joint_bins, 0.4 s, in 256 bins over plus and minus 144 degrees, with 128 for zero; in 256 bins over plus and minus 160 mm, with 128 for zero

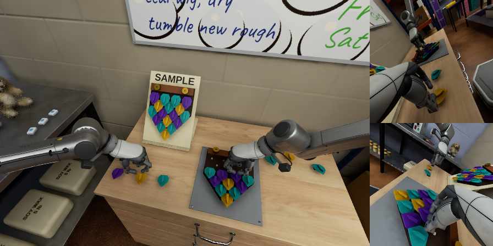R joints 85 60 -125 107 -24 12 99, 504 -145 47, -8 1 -100, 22 98 0, 0, tips 18 42 122, 20 60 123, 7 48 68, -11 47 60. L joints 32 69 -52 127 83 -47 -23, 474 209 47, -4 -6 -100, -21 98 -5, 5, tips 17 -36 122, 19 -66 124, 7 -47 81, -11 -43 71. Torso joints 734. Base. Camera 137 8 637, 72 7 -69, 9 -100 0

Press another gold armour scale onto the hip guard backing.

128 128 128 128 128 128 128 0 128 128 128 128 128 128 128 128 128 128 128 128 128 128 128 128 128 128 128 12 128 128 128 128 128 128 128 128 128 128 128 128 128 128 128 128
